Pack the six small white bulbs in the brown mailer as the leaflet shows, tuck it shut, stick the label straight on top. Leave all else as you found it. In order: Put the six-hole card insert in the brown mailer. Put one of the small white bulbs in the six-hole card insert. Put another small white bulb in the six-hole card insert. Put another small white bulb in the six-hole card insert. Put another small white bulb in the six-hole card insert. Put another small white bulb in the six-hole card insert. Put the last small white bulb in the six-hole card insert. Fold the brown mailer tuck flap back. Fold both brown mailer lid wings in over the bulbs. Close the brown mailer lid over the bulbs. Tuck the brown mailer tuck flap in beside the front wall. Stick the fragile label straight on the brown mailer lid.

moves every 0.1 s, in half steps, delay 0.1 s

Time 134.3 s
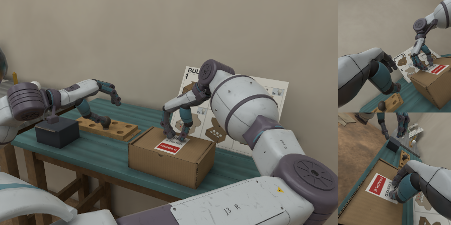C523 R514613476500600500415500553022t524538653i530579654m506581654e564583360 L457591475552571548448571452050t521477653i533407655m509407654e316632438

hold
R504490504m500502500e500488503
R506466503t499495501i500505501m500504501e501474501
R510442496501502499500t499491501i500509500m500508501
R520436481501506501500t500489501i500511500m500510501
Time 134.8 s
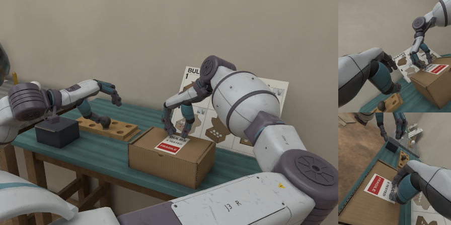C523 R515609477500600500416500554030t522533653i530583655m506584654e564580360 L457592475552571548448571452050t521477653i533407655m509407654e316632438

R548444460503514503500t500491500m500508500
R575460442504522504500e544488419
R591470433504526504500e549490398
R594468430504526507500e543492398
R591468430504526507500e536498402
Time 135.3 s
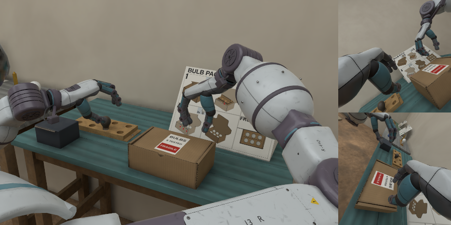C523 R531597464498600504426496567049t521523653i530593655m506593655e572576346 L457592475552571548448571452050t521477653i533407655m509407654e316632438

R585470433503524506500e531494405
R569478445503520503500
R552482462503514503500
R526492481501508501500
R509498495
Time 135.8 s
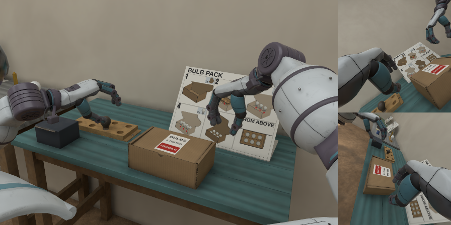C523 R548590451495600508439490578050t521523653i530593655m506593655e579575324 L457592475552571548448571452050t521477653i533407655m509407654e316632438

hold
hold
hold
hold
hold
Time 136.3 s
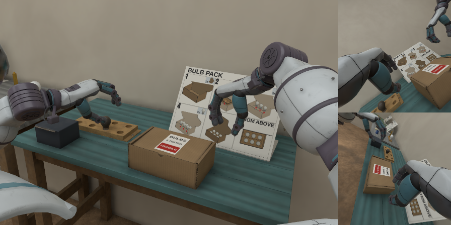C523 R549590450495600508439491579050t521523653i530593655m506593655e579575323 L457592475552571548448571452050t521477653i533407655m509407654e316632438

hold
hold
hold
hold
hold
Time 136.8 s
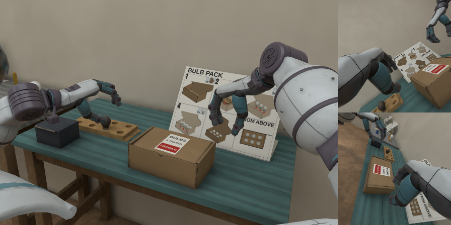C523 R548590450495600508439491579050t521523653i530593655m506593655e579575323 L457592475552571548448571452050t521477653i533407655m509407654e316632438

done
